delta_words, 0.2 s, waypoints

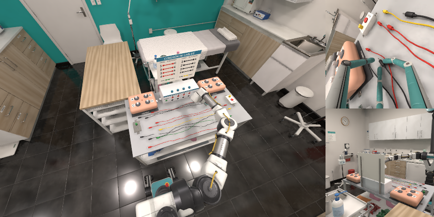R 487 943 712, 67 64 37, -56 76 -31, 26, tips 0 -25 200, 15 9 200, -15 8 200. Base. Camera 969, 0 84 55, 100 0 0

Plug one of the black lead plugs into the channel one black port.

R left 25 up 13 near 13 open 1t500500500i500500499m501500501 B500500500
